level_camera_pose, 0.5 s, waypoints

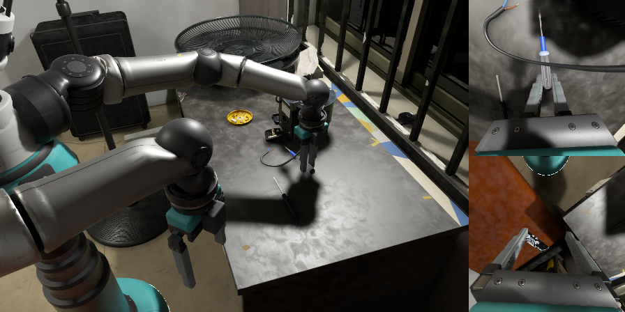R -76 498 343, 0 100 0, 50 0 87, 80. L 164 686 761, -1 100 -1, 88 1 48, 16. Camera 698, -4 64 77, 100 6 0
R481625336500600500550500587080 L541671440499600499588501548016

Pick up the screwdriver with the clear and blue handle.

L545672434500600499588501548000
